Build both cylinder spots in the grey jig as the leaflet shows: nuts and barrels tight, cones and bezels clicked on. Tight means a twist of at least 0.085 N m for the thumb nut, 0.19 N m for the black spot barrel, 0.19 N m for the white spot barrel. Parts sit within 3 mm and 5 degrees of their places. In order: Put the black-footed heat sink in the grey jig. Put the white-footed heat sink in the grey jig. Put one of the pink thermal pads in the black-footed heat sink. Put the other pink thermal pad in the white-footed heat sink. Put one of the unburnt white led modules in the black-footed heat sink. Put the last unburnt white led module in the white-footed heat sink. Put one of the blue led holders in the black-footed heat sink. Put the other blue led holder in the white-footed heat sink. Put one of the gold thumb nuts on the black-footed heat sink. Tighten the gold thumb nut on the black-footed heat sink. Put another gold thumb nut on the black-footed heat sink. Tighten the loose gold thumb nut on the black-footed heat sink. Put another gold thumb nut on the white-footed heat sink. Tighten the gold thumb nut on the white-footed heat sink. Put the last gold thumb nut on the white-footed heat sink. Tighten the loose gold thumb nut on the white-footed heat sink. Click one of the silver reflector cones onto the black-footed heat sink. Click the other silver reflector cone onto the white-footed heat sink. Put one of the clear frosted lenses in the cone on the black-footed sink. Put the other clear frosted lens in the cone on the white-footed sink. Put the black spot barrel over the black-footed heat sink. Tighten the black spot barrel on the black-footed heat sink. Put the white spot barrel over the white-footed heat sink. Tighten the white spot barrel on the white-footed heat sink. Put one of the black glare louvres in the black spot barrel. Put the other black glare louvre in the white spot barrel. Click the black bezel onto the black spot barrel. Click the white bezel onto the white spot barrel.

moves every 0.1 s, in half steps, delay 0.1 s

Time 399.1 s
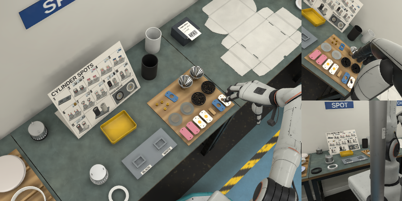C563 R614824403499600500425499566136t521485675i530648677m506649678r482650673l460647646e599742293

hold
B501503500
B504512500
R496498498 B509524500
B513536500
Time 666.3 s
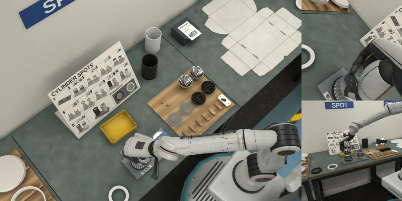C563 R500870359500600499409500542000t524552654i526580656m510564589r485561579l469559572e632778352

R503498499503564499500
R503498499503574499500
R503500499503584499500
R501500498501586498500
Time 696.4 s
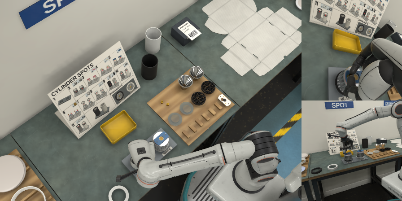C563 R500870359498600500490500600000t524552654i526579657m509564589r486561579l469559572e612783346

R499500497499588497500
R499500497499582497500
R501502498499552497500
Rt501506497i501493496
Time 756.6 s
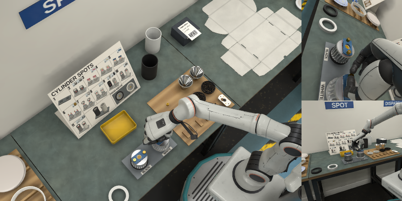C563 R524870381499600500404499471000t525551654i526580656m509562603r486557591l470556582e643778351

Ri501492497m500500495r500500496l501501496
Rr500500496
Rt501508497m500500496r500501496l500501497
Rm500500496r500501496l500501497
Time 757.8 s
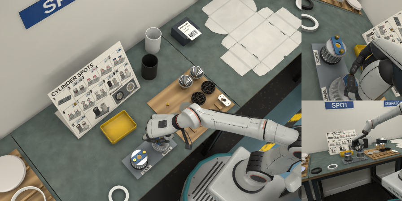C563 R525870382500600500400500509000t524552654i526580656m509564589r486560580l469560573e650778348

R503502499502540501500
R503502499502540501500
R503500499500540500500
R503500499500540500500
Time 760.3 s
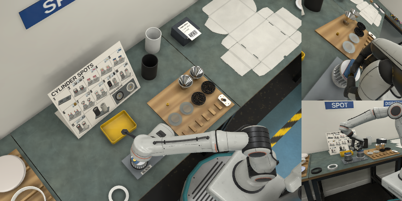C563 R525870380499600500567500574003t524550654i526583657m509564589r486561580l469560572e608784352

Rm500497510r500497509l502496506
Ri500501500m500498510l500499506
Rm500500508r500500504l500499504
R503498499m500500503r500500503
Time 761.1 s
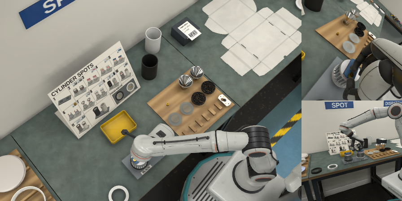C563 R525870380499600500567500574008t524546654i525588656m509561604r486557591l469556582e608784352

R502494501500486500500l500500502
R503490504498470499500r500500501
R503492504498446499500
R503496504500424500500
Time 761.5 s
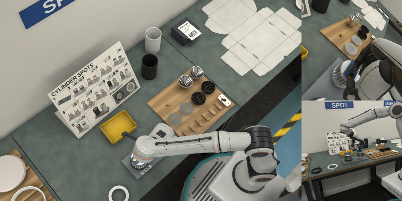C563 R525869380500600499558500581008t524546654i525588656m509562605r486557594l469556584e611783351

R504496502501414503500
R504496502499412502500
R503496504499412502500
R501496503500412504500
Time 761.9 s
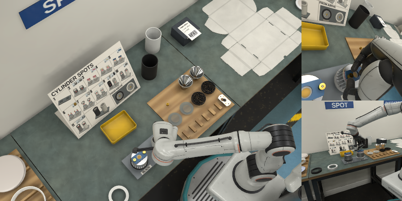C563 R526869381502600499500501600008t524546654i525588656m509562605r486557594l469556584e630779351

R501496503500416504500
R501496503498418504500
R501498503498430504500
R501496503499442506500
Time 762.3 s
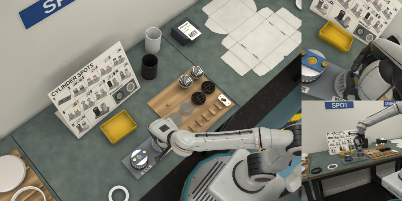C563 R525869381502600499439502579008t524546654i525588656m509562605r486557594l469556584e648778351

R501496503499450506500
R503496504498454504500
R501498503499456502500
R501498503499458502500
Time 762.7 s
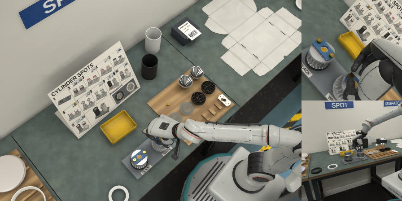C563 R525869381501600500412501548008t524546654i525588656m509562605r486557594l469556584e654779349

R500498504499460502500
R498498504499460502500
R499500502497458501500
R499500502497458501500
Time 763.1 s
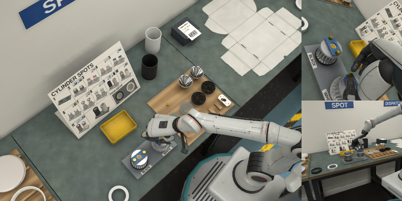C563 R525869382501600500401501517008t524546654i525588656m509562605r486557594l469556584e652778348

R499498502497458501500
R499498502497458501500
R499502502499462502500
R500506500499472502500
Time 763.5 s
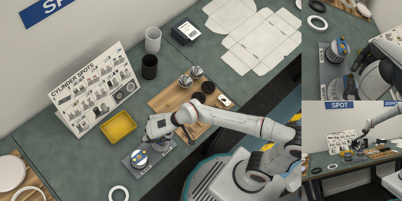C563 R524869381500600500401500484008t524546654i525588656m509562605r486557594l469556584e646778349

R502504501497486501500
R502502501
R502500501500500500500
Rt500503500i500498500
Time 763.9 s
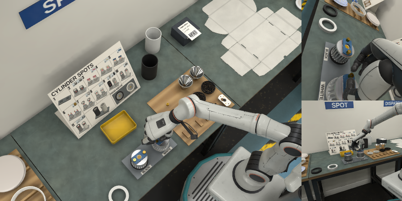C563 R524870381499600500404499471008t524546654i525588656m509562605r486557594l469556584e643778351

Rt500505500i500496500
Ri500495500
Rt500503500i500495500
Rt500498500i500495500
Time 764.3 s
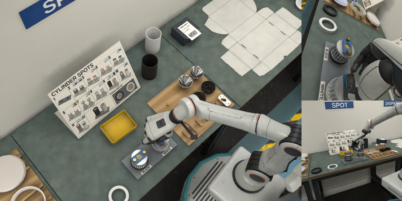C563 R524870382499600500404499471002t524550654i525585656m509562605r486557594l469556584e643778351

Ri501495500
Rt500500499i500499499
Rt501505498i501497497m500500498r500500497l501500498
Rt501508497i501494496m500500495r500500496l501501496
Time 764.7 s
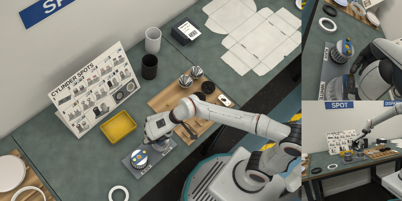C563 R524870382499600500404499471002t524548654i526581657m509562605r486557594l469556584e643778351

Rt501508497i501493496r500500496
Ri501492497m500500495r500500496l501501496
R503498499500502500500t501507498m500500496r500500496l501501497
R503498499500520500500m500500496r500500496l501501497
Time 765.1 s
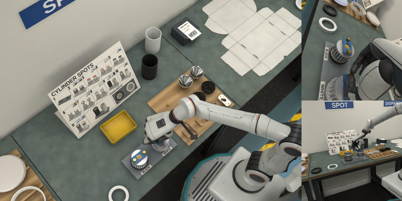C563 R524870382499600500404499471000t524551653i526580655m509562599r486557589l470557580e643778351

R504500500500540500500t501508497m500500496r500501496l500501497
R504500500500546500500i502492497m500500496r499501496l500500497
R504500500499546502500m500500496r499501496l500501497
R504500502501544503500t502508497i501492496m500501496r499501497l500501497
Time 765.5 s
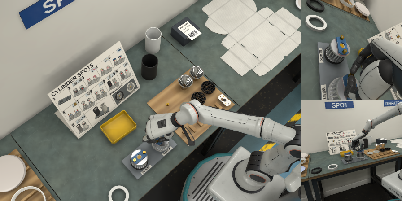C563 R524870381500600500400500495000t523552654i526580656m509562594r486558584l470558575e648778349

R503500499502540501500
R503500499500540500500m500502498r500502498l500501499
R503500499500540500500
R503500499503540499500
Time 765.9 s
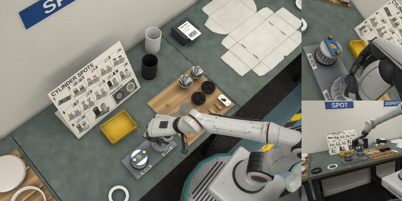C563 R525870382500600499404500527000t523552654i526579656m509564590r486559581l469559573e653779348

R503500499503542499500
R503500499500542500500
R502500501500546500500
R502502501501556498500
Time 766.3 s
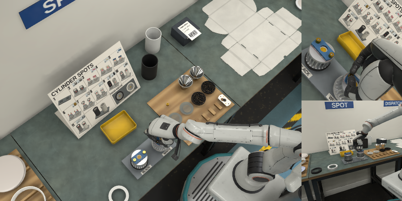C563 R525870382499600499417500556000t523552654i526579656m509564589r486560580l469560572e654779349

R501500498501566498500
R501500498501574498500
R501500498502580496500
R501500498502584496500
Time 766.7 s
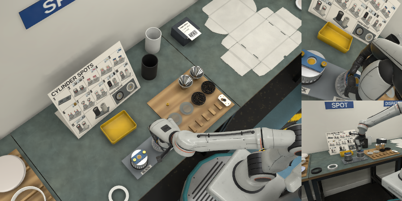C563 R526870381498600499453500588000t523552654i526579656m509564589r486560580l469560572e646778351

R501500498502584496500
R501500498501584498500
R499500497499586497500
R499500497499584497500
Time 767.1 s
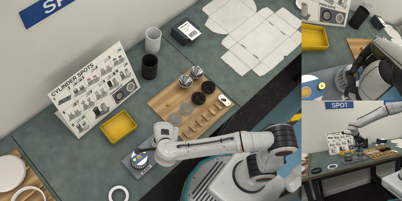C563 R526870381498600500516500599000t523552654i526579656m509564589r486560580l469560572e627779351

R498502499499584497500
R500502500499556497500
R502500501499522497500t502507497i501493497r500501499
Rt501503499i500497499
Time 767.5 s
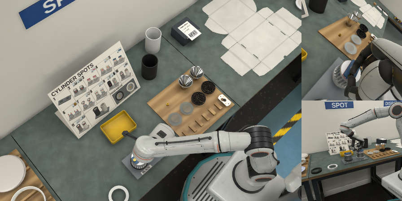C563 R525870380498600501565501576000t523552654i526579656m509564589r486560580l469560572e610784352

Rt500499500i500501500r500499500
Rr500499500
Rt500498500i500502499
Rt500497500i500502500
Rt500495500i499505500m500500501r500500501l500500501
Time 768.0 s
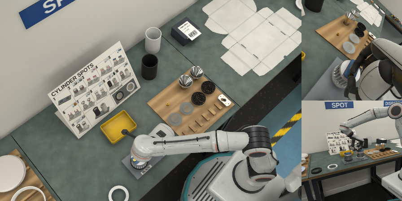C563 R525870380499600500567500574002t523550654i526581656m509564589r486560580l469560572e609784352

Rt501496500i499505500m500498507r500499502l500500504
Rt501499501m500499508r500498509l501497507
Rm499500508r500498507l502495506
Rm499500508l501497506
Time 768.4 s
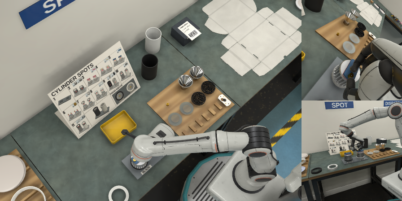C563 R525870380499600500567500574008t524546654i525587656m509563595r486558584l469559577e609784352

Rm500498506r500500503l501499504
Rm500499505r500500503
Rr500500503l500500502
Rr500500503
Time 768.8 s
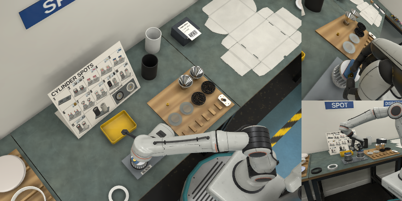C563 R525870380499600500567500574007t524547655i525588656m509561603r486557590l470555583e609784352

Rr500500503l500500501
R502496501498488499500m500500501
R502492501498472499500
R502492501498448499500
